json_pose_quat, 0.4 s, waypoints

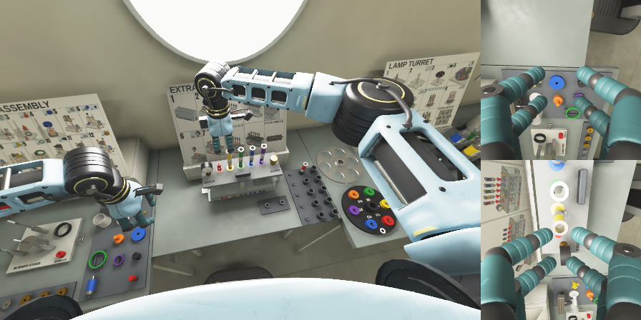R 494 17 265, -5 -2 -100, -99 -10 5, 18, tips 18 -16 129, 19 19 130, -19 13 129, -19 -13 129. L 316 245 220, 0 0 -100, -99 -12 0, 32, tips 19 24 131, 19 -24 131, -19 -24 131, -19 23 131. Base. Head -5 55. Camera 125 -4 718, 57 -5 -82, -9 -100 0
{"right": {"position": [0.494, 0.017, 0.265], "rotation": [0.024, 0.743, -0.669, -0.014], "gripper": 0.018, "thumb": [0.018, -0.016, 0.129], "index": [0.019, 0.019, 0.130], "middle": [-0.019, 0.013, 0.129], "ring": [-0.019, -0.013, 0.129]}, "left": {"position": [0.316, 0.245, 0.220], "rotation": [0.000, 0.749, -0.662, 0.003], "gripper": 0.032, "thumb": [0.019, 0.024, 0.131], "index": [0.019, -0.024, 0.131], "middle": [-0.019, -0.024, 0.131], "ring": [-0.019, 0.023, 0.131]}, "base": [0.000, 0.000, 0.000], "head": [-0.089, 0.961]}

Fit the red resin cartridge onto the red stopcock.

{"right": {"position": [0.502, -0.069, 0.283], "rotation": [0.022, 0.743, -0.669, -0.011], "gripper": 0.024, "thumb": [0.018, -0.020, 0.131], "index": [0.019, 0.021, 0.131], "middle": [-0.019, 0.020, 0.131], "ring": [-0.019, -0.019, 0.131]}, "left": {"position": [0.317, 0.244, 0.220], "middle": [-0.019, -0.023, 0.131], "ring": [-0.019, 0.024, 0.131]}, "head": [-0.092, 0.960]}
